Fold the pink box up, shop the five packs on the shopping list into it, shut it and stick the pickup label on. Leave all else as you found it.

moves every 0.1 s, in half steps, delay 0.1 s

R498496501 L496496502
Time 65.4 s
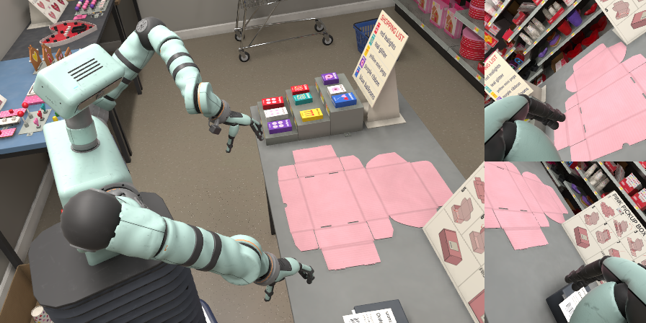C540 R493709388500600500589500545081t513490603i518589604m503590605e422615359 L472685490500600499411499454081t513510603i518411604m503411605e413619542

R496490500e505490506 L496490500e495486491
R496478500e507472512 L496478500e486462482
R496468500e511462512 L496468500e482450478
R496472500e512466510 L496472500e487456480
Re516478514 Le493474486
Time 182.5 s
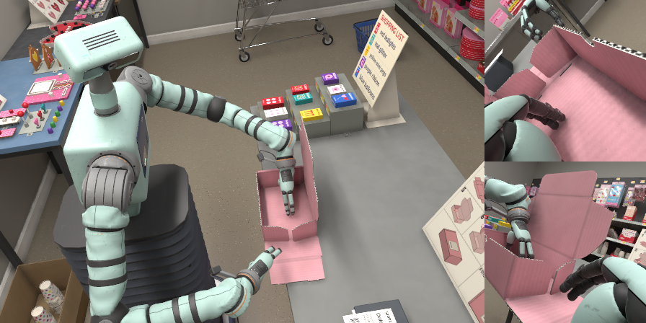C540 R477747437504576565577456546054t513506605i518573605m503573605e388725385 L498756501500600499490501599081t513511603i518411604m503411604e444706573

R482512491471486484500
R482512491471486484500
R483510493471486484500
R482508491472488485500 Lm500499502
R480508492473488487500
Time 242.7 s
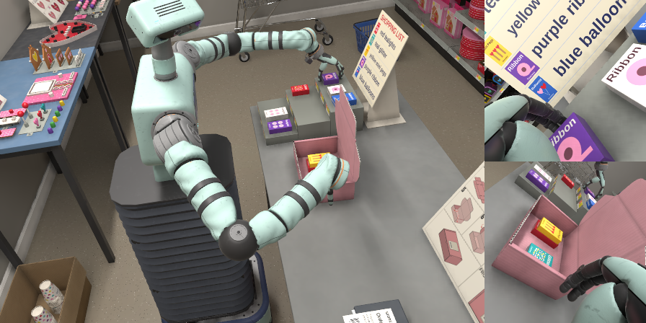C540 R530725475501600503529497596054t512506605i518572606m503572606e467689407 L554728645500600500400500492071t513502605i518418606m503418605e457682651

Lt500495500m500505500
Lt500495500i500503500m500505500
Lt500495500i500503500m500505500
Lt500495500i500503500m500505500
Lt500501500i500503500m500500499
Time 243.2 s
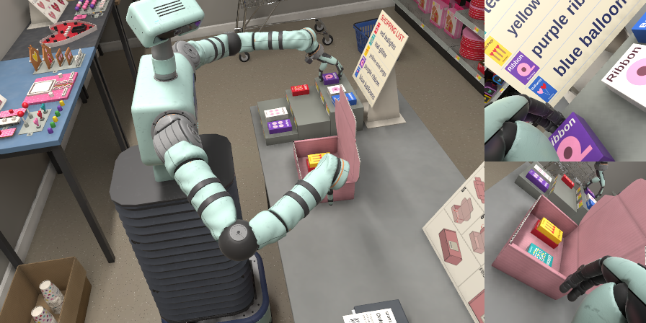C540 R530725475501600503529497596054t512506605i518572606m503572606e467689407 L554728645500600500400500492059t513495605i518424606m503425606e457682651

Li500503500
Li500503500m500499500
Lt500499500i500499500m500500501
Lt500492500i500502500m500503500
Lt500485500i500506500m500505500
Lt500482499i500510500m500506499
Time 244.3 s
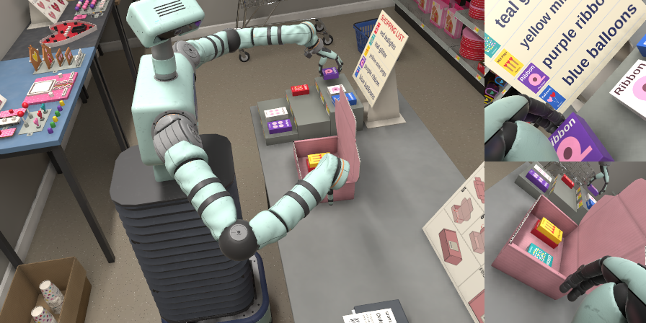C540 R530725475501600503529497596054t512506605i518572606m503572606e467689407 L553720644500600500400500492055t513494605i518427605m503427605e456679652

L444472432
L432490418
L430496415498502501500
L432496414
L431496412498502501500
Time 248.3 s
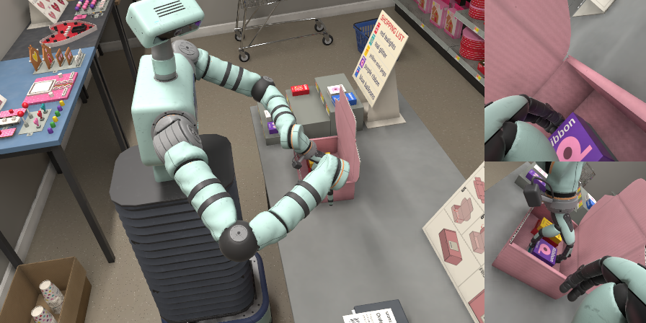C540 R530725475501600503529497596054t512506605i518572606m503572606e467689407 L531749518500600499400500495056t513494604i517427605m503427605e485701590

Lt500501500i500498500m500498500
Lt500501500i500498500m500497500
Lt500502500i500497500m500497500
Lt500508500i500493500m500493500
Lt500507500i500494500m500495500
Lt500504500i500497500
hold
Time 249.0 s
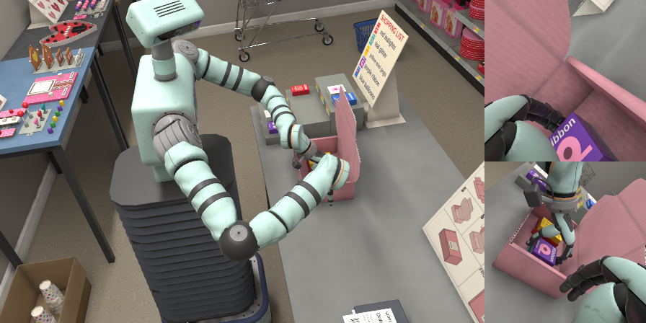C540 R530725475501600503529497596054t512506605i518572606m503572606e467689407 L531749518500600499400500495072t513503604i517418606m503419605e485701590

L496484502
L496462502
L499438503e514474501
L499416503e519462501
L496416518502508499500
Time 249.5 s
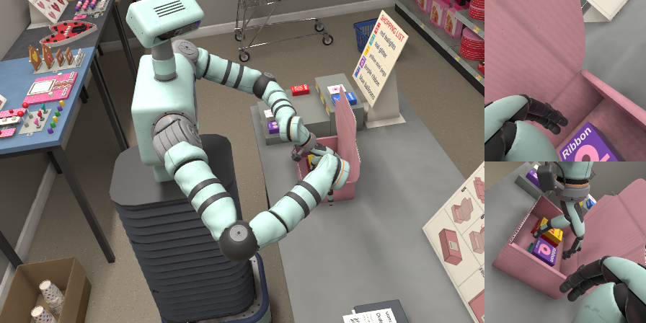C540 R530725475501600503529497596054t512506605i518572606m503572606e467689407 L531740519500600499400500495072t513503604i517419606m503419605e487698591

L493430547504520498500
L492450570504528498500
L492468583504534498500
L491480586504536498500
L490484584504536498500
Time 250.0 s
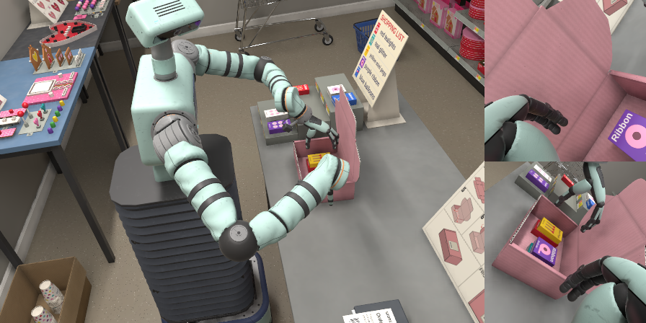C540 R530725475501600503529497596054t512506605i518572606m503572606e467689407 L529726534503600501402503518072t513503604i517419606m503419605e487691608

L490484584505536497500
L490482584504536495500
L491484586504536498500
L492484588504536498500
L494484587504536498500
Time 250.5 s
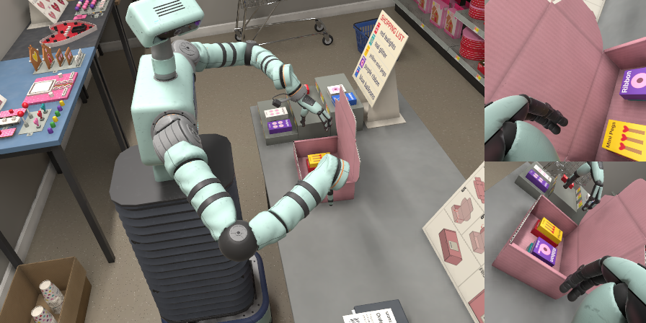C540 R530725475501600503529496596054t512506605i518572606m503572606e467689407 L527721557507600503414505550072t513503604i517419606m503419605e475686633

L493484585504536498500
L490482584503534496500
L490482584503534496500
L492484583504536498500
L495484584504536498500
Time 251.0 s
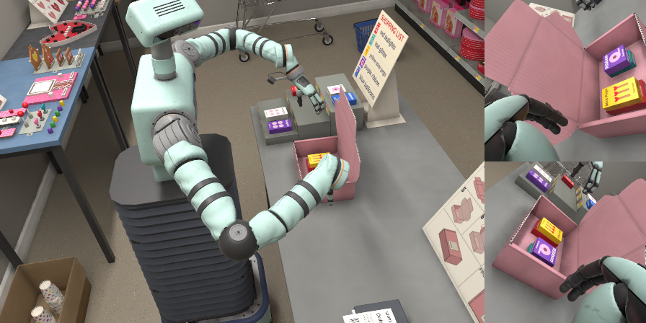C540 R530725475501600503529497596054t512506605i518572606m503572606e467689407 L525717580512599503436506576072t513503604i517419606m503419605e459676651

L502486576504536498500
L517488563505536497500
L539492547505536497500
L560496532505536497500
L574500520504536495500
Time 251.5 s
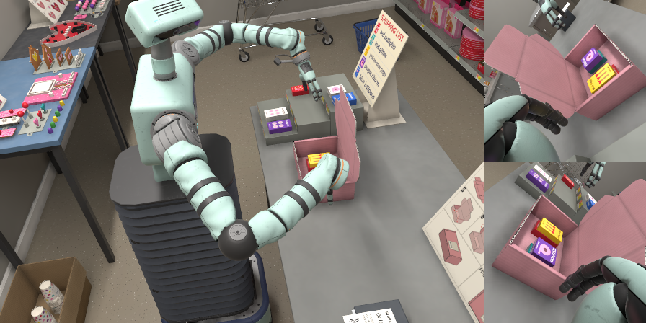C540 R530725475501600503529497596054t512506605i518572606m503572606e467689407 L531714597516599502465504594072t513503604i517419606m503419605e453672655

L581500512504534495500
L580500510504534495500
L575500510504532495500
L565500507504526495500
L548498504505520497500
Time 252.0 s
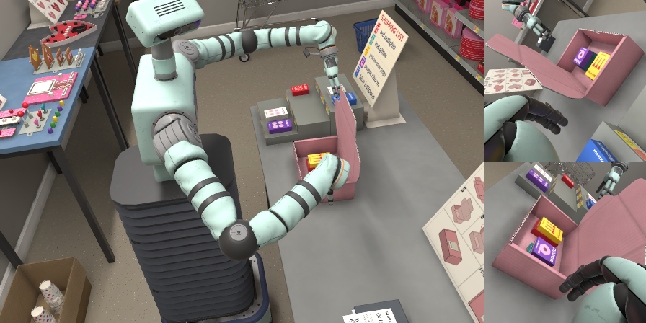C540 R530725475501600503529497596054t512506605i518572606m503572606e467689407 L553715601519598498497503600072t513503604i517419606m503419605e473676639

L529498503505512497500
hold
hold
L496496502502500499500
hold
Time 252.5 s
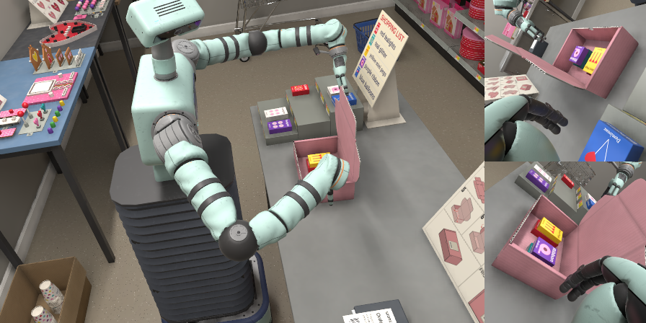C540 R530725475501600503529497596054t512506605i518572606m503572606e467689407 L559715602520598498505501600072t513503604i517419606m503419605e481675630

hold
hold
hold
L496498497
hold
hold
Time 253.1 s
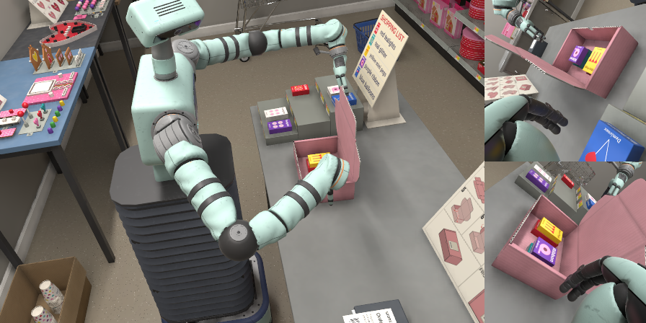C540 R530725475501600503529497596054t512506605i518572606m503572606e467689407 L559716601520598499505500600072t513503604i517419606m503419605e482675630

hold
L498502501500494500500t500495500i501504500m500505500
L500508500500488500500
L500512500500484500500i500504500
L500514500499484498500t500495500
L500514500499484498500t499499500
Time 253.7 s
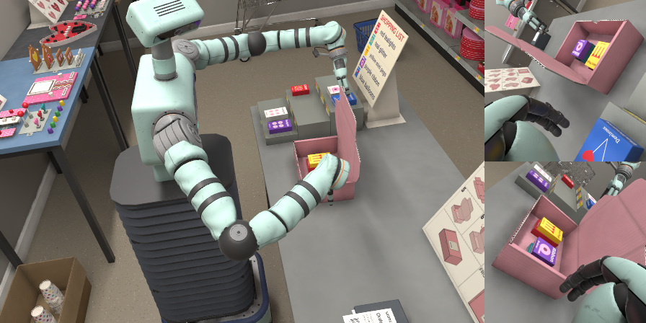C540 R530725475501600503529497596054t512506605i518572606m503572606e467689407 L559718601520598500497500600063t513499604i518423606m503423605e480676631

L500516500499486498500
L500524500500490500500
L500530500500494500500t500501500
L498532501
L496528500
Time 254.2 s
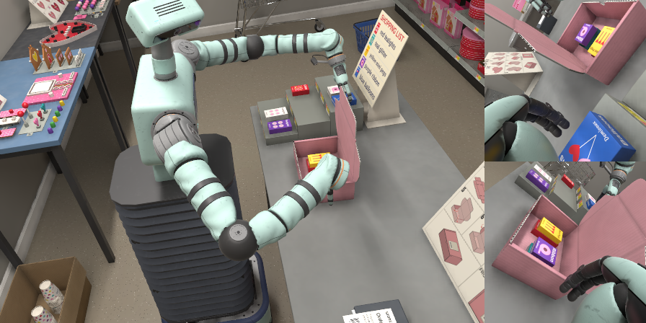C540 R530725475501600503529497596054t512506605i518572606m503572606e467689407 L560724601520598502486501599062t513497604i517423606m503424605e478680632

L496514500
hold
L498498501
hold
hold
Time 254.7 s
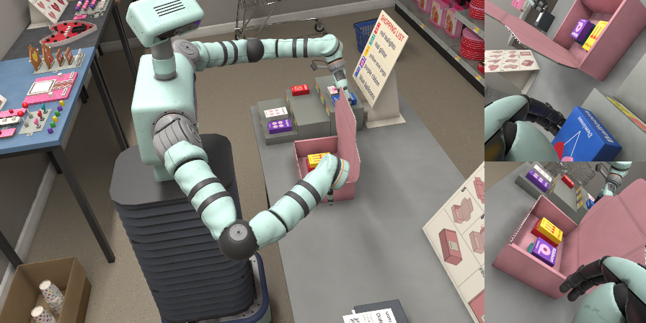C540 R530725475501600503529497596054t512506605i518572606m503572606e467689407 L560729601520598502486501599062t513498604i517423606m503424605e478682631

Lt500497500i500501500m500503500
Lt500495500i500504500m500505500
Lt500495500m500505500
Lt500495500i500504500m500505500
Lt500495500i500504500m500505500
Li500504500m500505500
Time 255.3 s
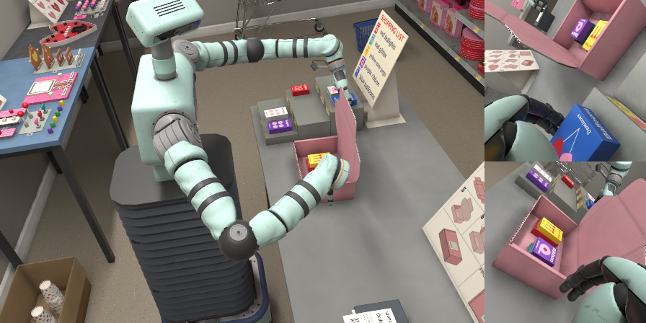C540 R530725475501600503529497596054t512506605i518572606m503572606e467689407 L560729601520598502486501599053t513493604i517427606m503429605e478682631

Lt500501500i500504500m501500500
Li500504500m500499500
Lt500494500i500502500m500502500
Lt501486499i500505499m500505499
R498496501 L496494500t501480498i500509499m500507499
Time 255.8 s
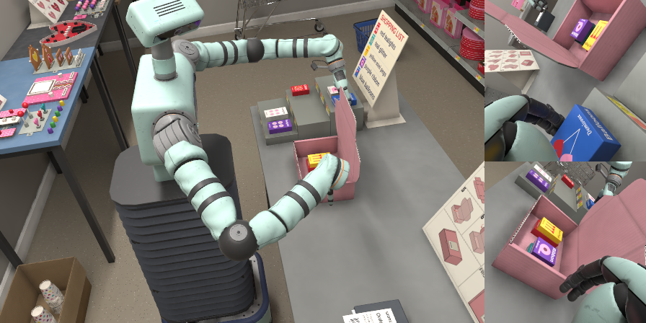C540 R530725475501600503529497596054t512506605i518572606m503572606e467689407 L560729601520598502486501599050t513493605i517431606m503430605e478682631

R499490503499500494500 L496476500t501483498
R497482504496498484500 L496454500t501482498i500511499m500508499
R498476505495496478500 L483442498
R499470507493494474500 L464440496500502500500
R497468508492494472500 L435458493500504500500e459480551
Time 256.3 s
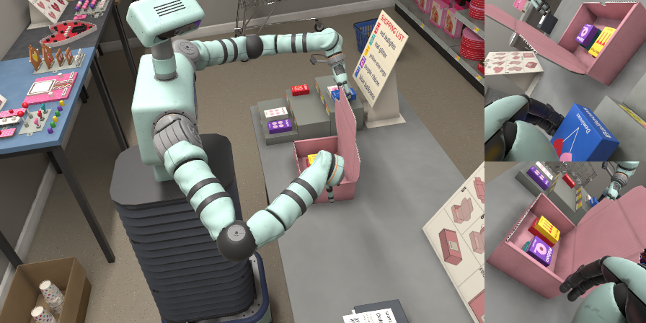C540 R531722476511599501528496596054t512506605i518572606m503572606e466688406 L559721601521598503486500599047t513490605i518431605m503431605e477679634

R500468509492494472500 L410480489500506500500
R500470509492494472500 L399492488498506501500
R499470507494494471500 L399496483498506501500
R501470506494494471500 L407502465498506501500
R501470506492496472500 L421508444499506503500
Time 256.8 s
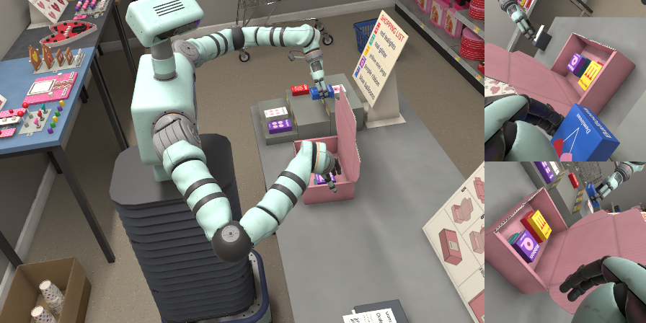C540 R532714478537593496521496598054t512506605i518572606m503572606e464687405 L536715598522598502490500600047t513490605i518432605m503431606e461675650

R501472506491496471500e496512502 L453516423
R501472506491494471500e495516503 L486524408
R504472507494494471500 L502526402498504501500
R502472508494494471500 L504524401
R501470511494494471500 L504524401
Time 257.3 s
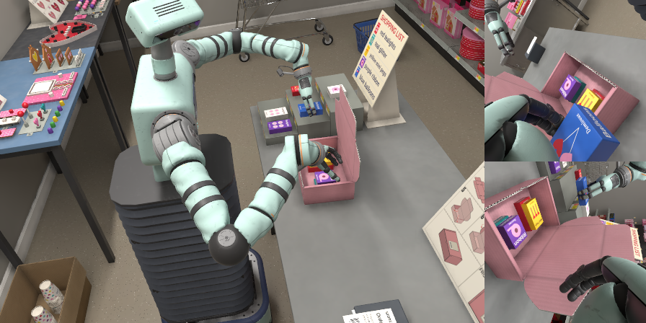C540 R534706480561579492515498599054t512506605i518572606m503572606e462689405 L526721577521598502494500600047t513490605i518432605m503431606e463680647

R501468515496494471500 L504524401
R503468519498494471500 L505526402497502499500
R504470520498494471500 L505528407
R505470522498494470500 L504542430
R505470522498494470500 L503554458
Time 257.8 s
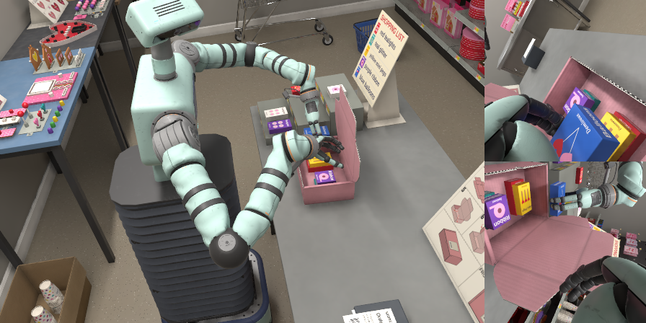C540 R536698484580559494509498600054t512506605i518572606m503572606e461694407 L528729550520598501495500600047t513490605i518432605m503431606e477687631

R504468525498494471500 L501556481
R504468525498494471500 L500548496t500482497
R504468525499494469500 L498536501
R503470523499494469500e501536524 L496526502
R505470522498494471500e503532523 L496514502
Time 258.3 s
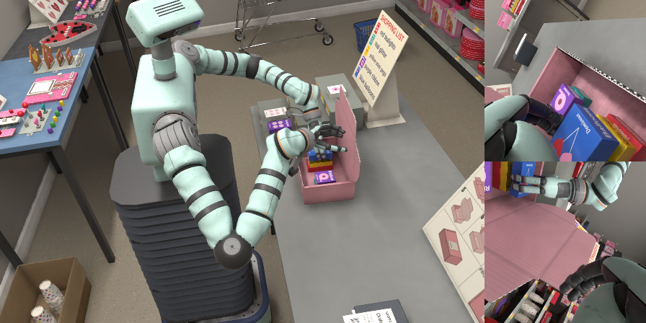C540 R538690490594535498503498600054t512506605i518572606m503572606e462701411 L529743544520598500495501600047t513490605i518431605m503431606e477696624

R505470522498494471500
R506470524498494471500
R505472522498494471500
R505476518500494478500
R502480512501496484500
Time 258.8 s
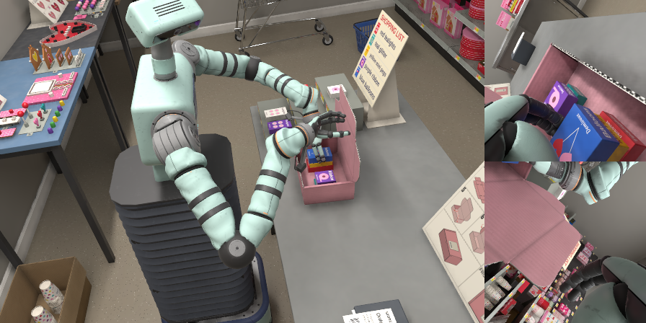C540 R540682496599511503497499600054t512506605i518572606m503572606e464708417 L529745544521598500495501600047t513490605i518432605m503431606e476697624

R499488507500498491500
hold
hold
Lt500487499i500508500m501506499
L498496501t500496500i500503500m500502500
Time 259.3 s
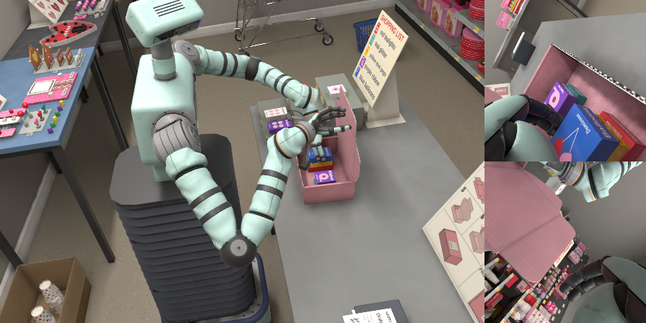C540 R541679498600501505495500600054t512506605i518572606m503572606e464709418 L529745544521598500495501600047t513490605i518431605m503431606e476697624

Lt500501500i500499500m500499500
Lt500501500
Lt500501500i500498500m500498500
Lt500502500i500498500m500497500
Lt500505500i500494500m500494500
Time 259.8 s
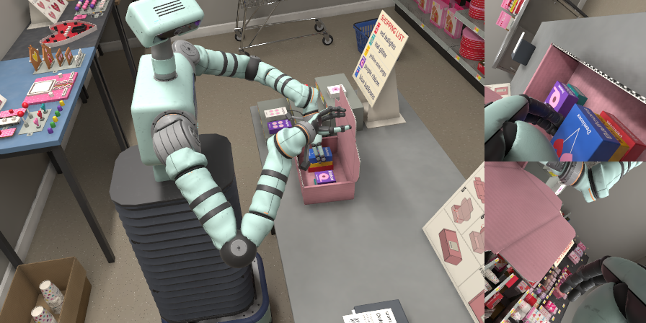C540 R541679498600501505495500600054t512506605i518572606m503572606e464709418 L529745544521598500495501600052t513493605i518429606m503429606e476697624

hold
hold
hold
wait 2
L498492501
L498474501
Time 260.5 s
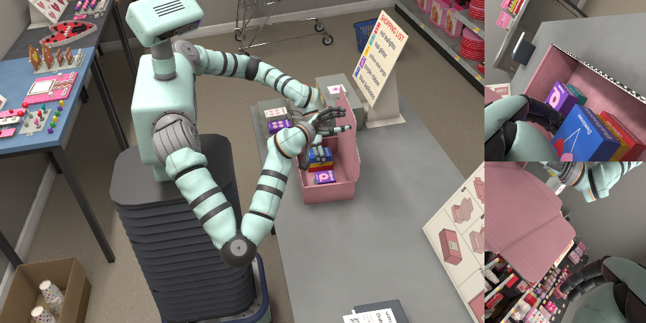C540 R541679498600501505495500600054t512506605i518572606m503572606e464709418 L529745544521598500495501600062t513498605i518424606m503424606e476697624

L498452501
L497430508500502500500
L496418522
L491440557502506499500
R498496505 L489470591502510499500
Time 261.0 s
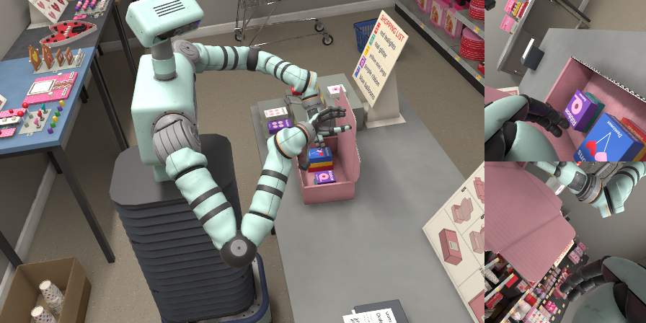C540 R541679498600501505495500600054t512506605i518572606m503572606e464709418 L529731546521598500496501600062t513498605i518424606m503424606e478689628

R505496522 L489486608499512498500
R513496538 L488492610499512498500
R522498554 L488494610500512500500
R526500567 L490494609499514498500
R528498578 L494490600498518496500
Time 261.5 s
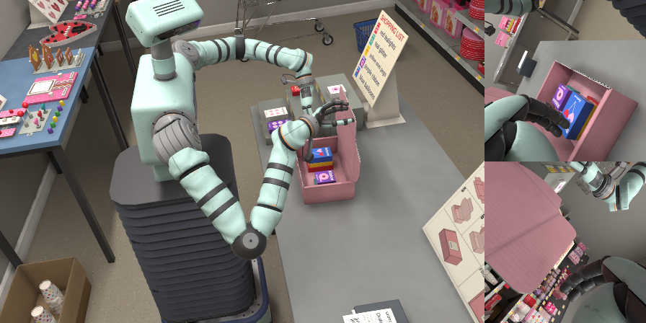C540 R545679507600501505495500600054t512506605i518572606m503572606e470711425 L526726576523597497508501600062t513498605i518424606m503424606e465684644

R529496582e548518588 L500488586496524493500
R529496580 L508486554494528489500
R526498575 L515486524493532488500
R521504557 L520484508492532489500
R515510537 L522484502492532489500
